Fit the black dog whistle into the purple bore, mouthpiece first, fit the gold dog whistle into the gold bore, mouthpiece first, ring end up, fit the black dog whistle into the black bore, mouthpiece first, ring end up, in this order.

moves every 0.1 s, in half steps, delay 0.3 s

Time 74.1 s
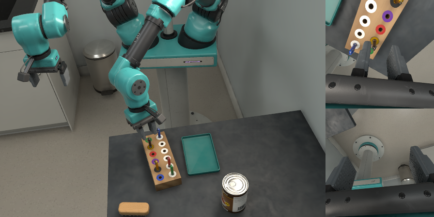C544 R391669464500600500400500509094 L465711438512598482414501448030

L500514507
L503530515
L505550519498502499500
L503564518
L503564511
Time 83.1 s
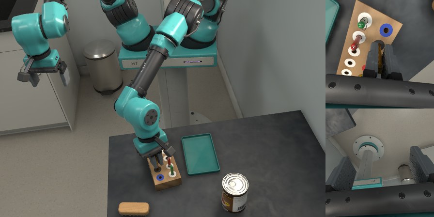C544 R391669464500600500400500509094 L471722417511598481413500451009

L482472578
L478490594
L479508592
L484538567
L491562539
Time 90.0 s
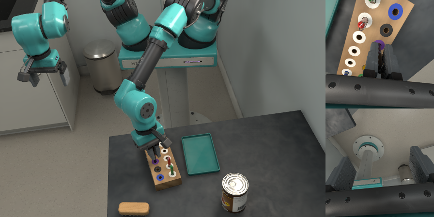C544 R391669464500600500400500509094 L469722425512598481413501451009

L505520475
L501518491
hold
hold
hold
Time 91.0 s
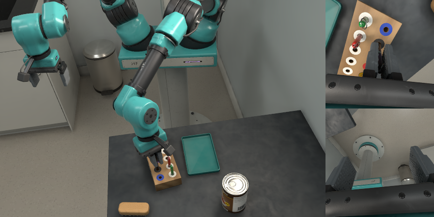C544 R391669464500600500400500509094 L471722417512598481413501451009

L500526500
L501528498
L501526498
L500520500
L499512502
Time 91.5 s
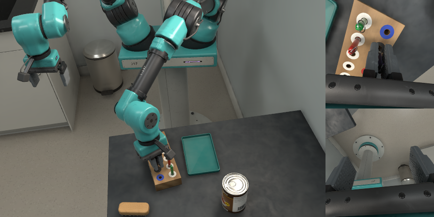C544 R391669464500600500400500509094 L471727417512598482413501451009

L500506500
L500502500
hold
hold
L500502500500500500521
hold
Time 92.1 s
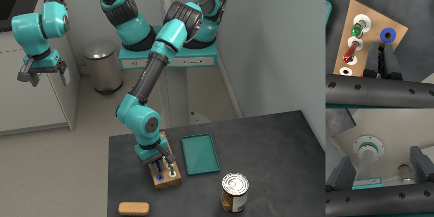C544 R391669464500600500400500509094 L471731417512598481413501451009

hold
hold
hold
hold
L500490500
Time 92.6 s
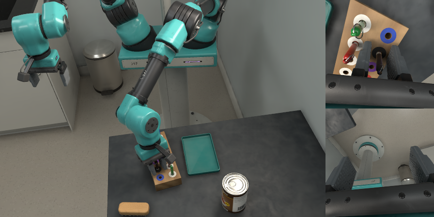C544 R391669464500600500400500509094 L471731417512598481413501451030

L500472500
L500446500500500500540
L501422503500500500540
L505408515500500500540
L515406534500500500540
L521416552500500500540
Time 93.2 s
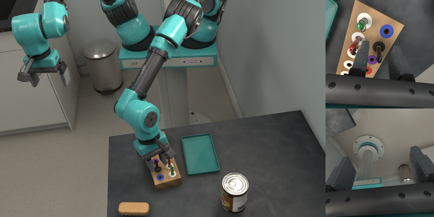C544 R391669464500600500400500509094 L471723417512598481413501451040

L526426562
L522444557
L517460542
L509480524
L504492509
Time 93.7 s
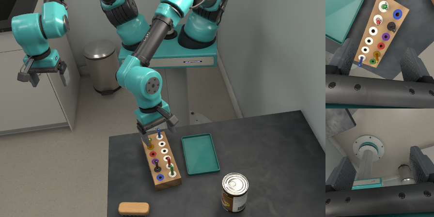C544 R391669464500600500400500509094 L476700429511597481413501451085

hold
hold
hold
hold
hold
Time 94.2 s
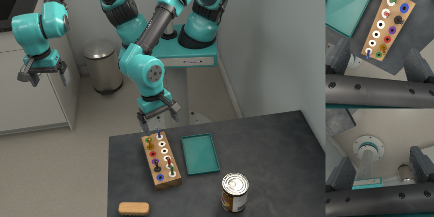C544 R391669464500600500400500509094 L478696434511598481413501451093

hold
hold
hold
hold
hold
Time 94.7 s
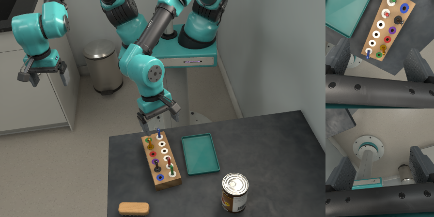C544 R391669464500600500400500509094 L478696434511598481413501451093

done
